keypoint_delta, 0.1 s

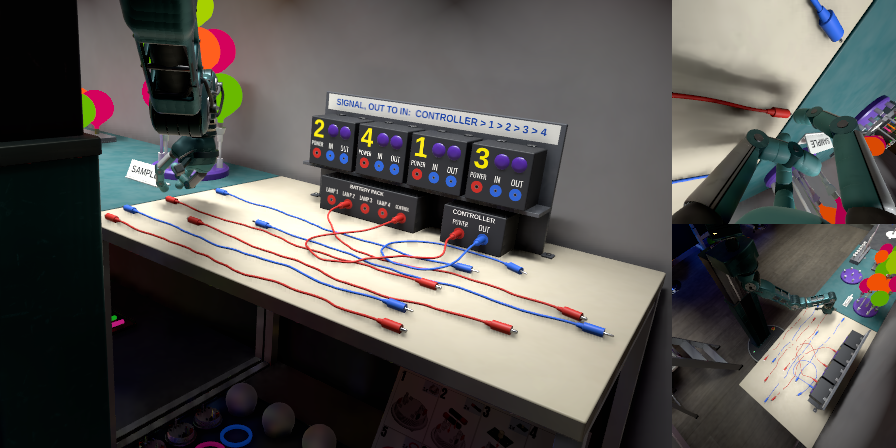R -329 331 1246, -47 82 34, -66 -57 48, 33, tips 0 30 107, 19 11 152, -19 11 152. Base. Camera 367, 2 29 96, 100 -8 0

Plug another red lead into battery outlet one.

R500508499497498502503503498t500500500i500500500m500500500 B500500500
